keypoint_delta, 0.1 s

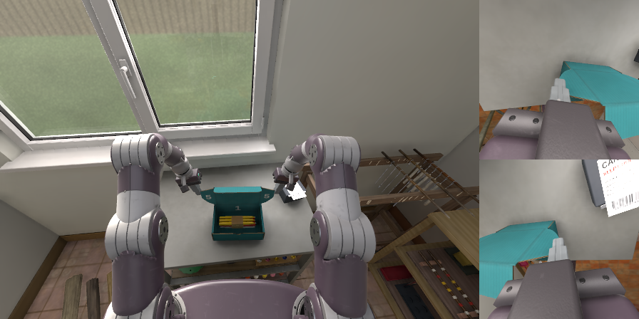R 170 673 498, -25 97 -1, 97 25 2, 0. L -188 672 490, 25 97 0, 97 -25 3, 0. Base. Camera 853, 0 69 72, 100 0 0

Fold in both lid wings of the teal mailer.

R496503490493497500502500500 L504502490503499499503499499 B500500500
